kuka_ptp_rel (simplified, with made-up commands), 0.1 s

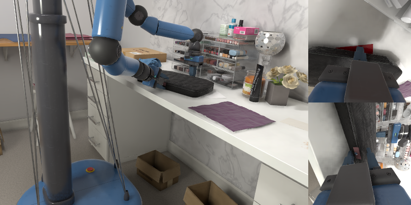R joints -43 -27 103 -62 -28 -19, 397 -45 785, 87 25 -43, 41 12 90, 42. L joints -21 42 39 0 -80 37, 622 8 779, 2 0 -100, 28 -96 1, 0. Torso joints 672. Base. Camera -350 -1116 1126, 52 79 -32, 85 -53 6

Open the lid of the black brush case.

R: PTP_REL {A1 -0.19, A2 -0.31, A3 0.17, A4 -0.34, A5 -0.11, A6 0.44}
R: GRIP(39.8)
L: PTP_REL {A1 0.07, A2 0.67, A3 -1.27, A4 0.00, A5 0.59, A6 -0.08}
L: GRIP(4.1)
